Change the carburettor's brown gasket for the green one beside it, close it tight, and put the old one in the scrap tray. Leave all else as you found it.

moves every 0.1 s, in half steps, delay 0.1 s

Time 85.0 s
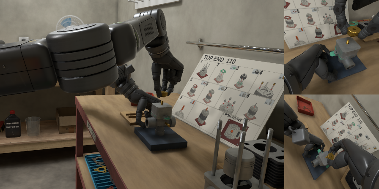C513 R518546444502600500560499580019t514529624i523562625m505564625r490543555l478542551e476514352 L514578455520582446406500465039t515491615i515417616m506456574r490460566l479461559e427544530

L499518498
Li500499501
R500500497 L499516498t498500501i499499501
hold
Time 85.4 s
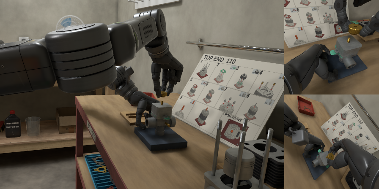C513 R517546444502600500560499580019t514529624i523562625m505564625r490543555l478542551e477514352 L514579455521581446406501465039t517490615i516416616m506456574r490460566l479461559e427546530

Lt497500501
L498516497i498498501
Lt496500501
hold
Lt496500501
Lt495500501i498497501
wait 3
R500498497 Lt495500502i498497501
R502498496 Li498496501
hold
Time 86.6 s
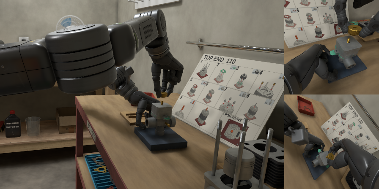C513 R517546444501600500560499580019t514529624i523562625m505564625r490543555l478542551e477514352 L514579455521581446406501465039t516490615i515417616m506456574r490460566l479461559e427546530

Rt502515496i499493498 Lt495501501
hold
Lt494501500i499496500
R498500501501502502500
R498506507502504503500 Lt494502500
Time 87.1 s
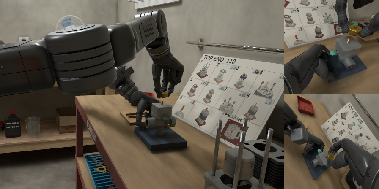C513 R518546444501600500560499580019t514529624i523562625m505564625r490543555l478542551e477514352 L514579455521581445406501465039t516490616i515416616m506456574r490460566l479461559e427546530

R499510508504502505500
R500510503
R500506500
R499504498
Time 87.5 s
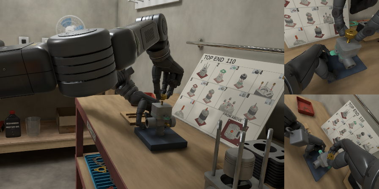C513 R517549445499600502561499579019t514529624i523562625m505564625r490543555l478542551e477516352 L514579455521581446406501465040t516491615i515416616m506456574r490460566l479461559e427546530

R499504498 Lt494502501
R499504498 Li500496501
R499504498e499494498
R499504498 Lt493502501
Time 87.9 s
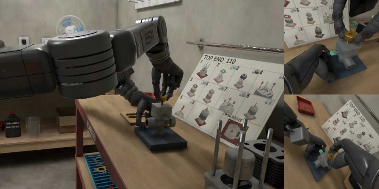C513 R517550445499600502561499579019t514529624i523562625m505564625r490543555l478542551e477516352 L514579455521581446406501465040t516490615i515415616m506456574r490460566l479461559e427546530

R499504498
R499506498
R500504500500510500500
R500502500500524500500
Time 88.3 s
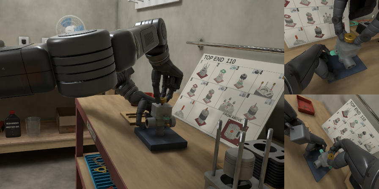C513 R517552445499600502563499578019t514529624i523562625m505564625r490543555l478542551e477516352 L514579455521581446406500465040t515491615i515415617m506456574r490460566l479461559e427546530

R500500500500534500500 Li499498500
R500498500500538500500t503517495i499492498m500491497
R500498500500540500500t503515496i499493498m500492497
R500498500500540500500
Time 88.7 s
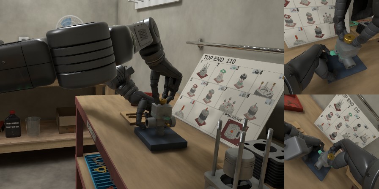C513 R518552446499600502579499561019t514529624i524562625m506564625r490543555l478542551e476513353 L514579455520581445406500465040t515490615i515415616m506456574r490460566l479461559e427546530

R500498500500538500500t503516496 Lt492502500
R500498500500538500500
R500498500500540500500t503515496 Li499499500
R502498499500540500500t504517495m500491497
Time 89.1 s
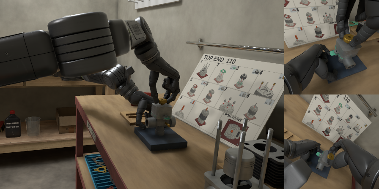C513 R518552446500600503593499536019t514529624i524562625m506564625r490543555l478542551e476509357 L514579455521581445406500465040t515491615i515415616m506456574r490460566l479461559e427546530

R502498499499538498500t503515496m500492497
R500498500500538500500t503517495 Li499500501
R500498500500530500500t503516495
Rt503518494i499492497m500491496
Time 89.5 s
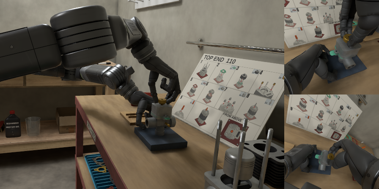C513 R518552446501600503600499509019t514529624i524562625m506564625r490543555l478542551e475507364 L515579455521581445406500465040t515491615i515415616m506456574r490460566l479461559e427546530

R500498500500504500500t504521493i498491497m500490496
Rt504522493 Li499500500
Lt493502501
Rt502511497i500495498m500495498
Rt500499500i501500500m500499500 Li500501500
Ri500501500m500501500
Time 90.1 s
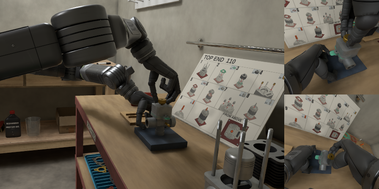C513 R518552446501600502600499505021t514528625i524562625m506565625r490543555l478542551e474507366 L515579455521581445406500465040t515491615i515415616m506456574r490460566l479461559e427546530

R499498498t500499500i500502500m500502500
Rt500499500i500502500m500502500
Rt500498500i500503500m500503500
Rt501494500i500508500m500507500r500498504l501498502
Rm500505500r500499503l500499502
Rr500498507l500499504
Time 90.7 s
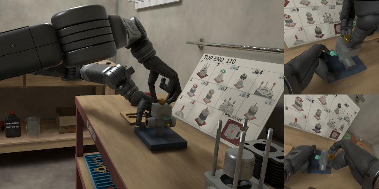C513 R518552446501600503600499505028t514525625i524567625m506569625r490542556l478542551e474506366 L515579455520581445406500465040t515491615i515415616m506456574r490460566l479461559e427546530

Rr500499504l500499503 Li499501500
R502498499500492500500t500496500i500505501m500504501l501498504 Lt492501500
R504498499499478498500t500490500i500510500m500510500r500500502l501498503 Li499502500
R506498501499466498500t500489500i500512500m500511500l501499504
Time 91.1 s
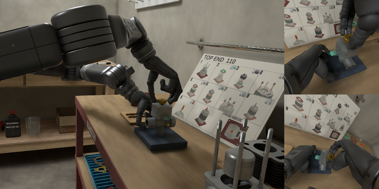C513 R518552446501600502600499507037t515520625i524572625m506573625r490541562l478540556e474507365 L515579455520581445406500465040t515491615i515415616m506456574r490460566l479461559e427546530

R507498499498462501500r500500502l500500502 Li500502500
R507498499498462501500r500500502
R506498501500464500500l500500501 Lt493501500
R506496501499464498500
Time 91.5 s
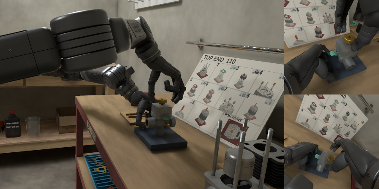C513 R520551446500600501593499536059t515510625i524584625m506584625r490540565l479539559e476509360 L515579455520581445406500465040t515491615i515416616m506456574r490460566l479461559e427546530

R506496501500462500500r500500501
R510498510500470500500
R514498525
R513500533 Lt493500500
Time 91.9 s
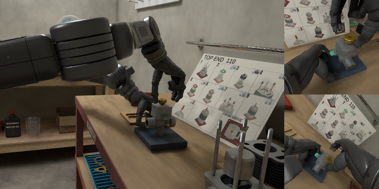C513 R521551447500600501583499555060t515509624i524584625m506584625r490540566l479539560e476511358 L515579455521581446406500465040t515491615i515416616m506456574r490460566l479461559e427546530

R513498530
R517498522t502508500
R525500513t500511500
R528500501t498512500
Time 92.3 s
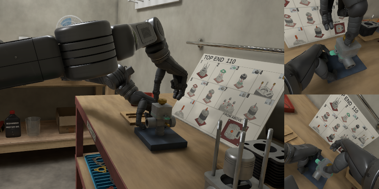C513 R524551453500600500582500557068t517501624i524584625m506584625r490540566l479539560e476512366 L514579455521581446406500465040t515490615i515416616m506456574r490460566l479461559e427546530

R529498488t496511500
R523498477t494507500 Li499500501
R515500471t493503500
R502498470t495499500 Lt492499500
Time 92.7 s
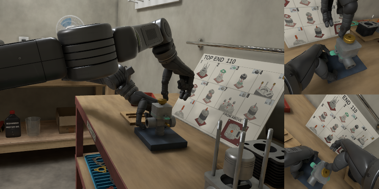C513 R529551453500600500583500556054t517515624i524584625m506584625r490540566l479539560e476513367 L515579455521581445406500465040t515491615i515417616m506456574r490460566l479461559e427546530

R489498473t497496500
R481498482t501495500
R476500488t503493500
R473500498t504491500 Li500499500
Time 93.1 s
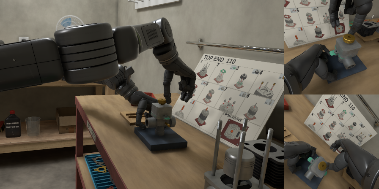C513 R528551447501600501583499556052t511517624i524584625m506584625r490540566l479539560e476513360 L515579455521581446406501465040t515491615i515417616m506456574r490460566l479461559e427546530

R475500510t505491500 Lt493499500
R479498519t507492501 Li500499501
R484498525t509496501
R494500528t509501501
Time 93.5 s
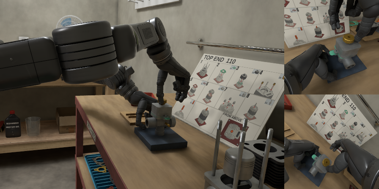C513 R524551448501600500582499557065t510504624i524584625m506584625r490540566l479539560e476512360 L514579455521581446406500465039t515490615i515416616m506456574r490460566l479461559e427546530

R504500528t508506501
R514500522t505508501
R522500516t502510500 Li499499500
R525500503t498509500
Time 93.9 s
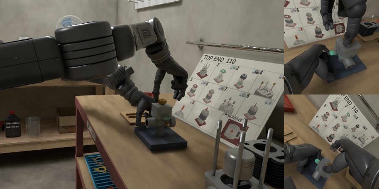C513 R524551453500600500582500557066t521503625i524584625m506584625r490540566l479539560e476512365 L514579455521581446406501465039t515490615i515416617m506456574r490460566l479461559e427546530

R525498490t496507500
R521498481t494504500
R515498473t492501500
R504500469t491499500
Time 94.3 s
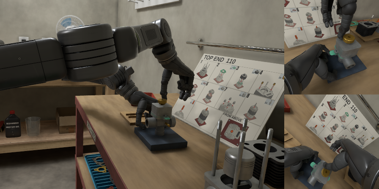C513 R529551453500600500583499556055t522514625i524584625m506584625r490540566l479539560e476513367 L514579455521581445406501465039t515490615i515416616m506456574r490460566l479461559e427546530

R491500469t492496500 Li498499500
R480500478t494493500
R475500487t497490500
R473500498t500489500 Lt494500501
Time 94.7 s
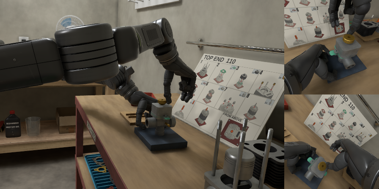C513 R529551448501600501583499556052t512517624i524584625m506584625r490540566l479539560e476513361 L514579455521581445406500465040t514490615i515416616m506456574r490460566l479461559e427546530

R473500508t502490500
R478500517t505493500 Li499499501
R484498525t507496500
R491498527t509500500
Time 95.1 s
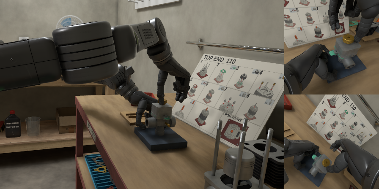C513 R524552448501600500583499556064t508505624i524584625m506584625r490540566l479539560e476512360 L514579455520581445406500466039t514490615i515416616m506456574r490460566l479461559e427546530

R501498527t510504501
R514498525t509508501 Lt495500500
R523500517t504510500
R526500505t500512500
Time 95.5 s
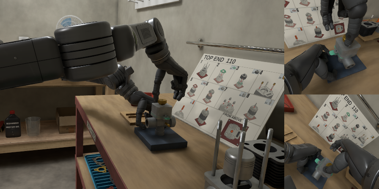C513 R524551453500600500582500557069t519500624i524584625m506584625r490540566l479539560e476513366 L514579455521581446406501465039t515490615i515416617m506456574r490460566l479461559e427546530

R525498490t497511500 Li499499500
R521498478t494507500
R515498471t491504500
R505500468t490500500
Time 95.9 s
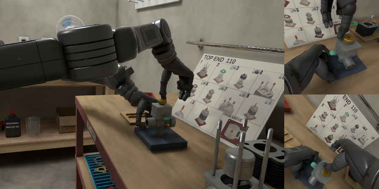C513 R529551453500600500583499556055t523514624i524584625m506584625r490540566l479539560e476513367 L514579455521581445406501465039t515490615i515416617m506456574r490460566l479461559e427546530

R492500471t491496500
R481500479t494493500
R475500487t497491500 Lt495500501
R473500498t500489501
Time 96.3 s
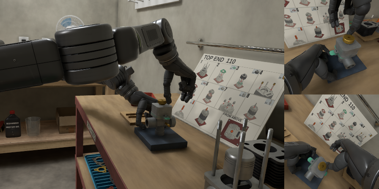C513 R529551448501600501583499556051t512518624i524584625m506584625r490540566l479539560e476513362 L514579455521581445406501465040t515490615i515416616m506456574r490460566l479461559e427546530

R473500508t502490501
R479500512t505492501
Rt508496500
Rt509499500
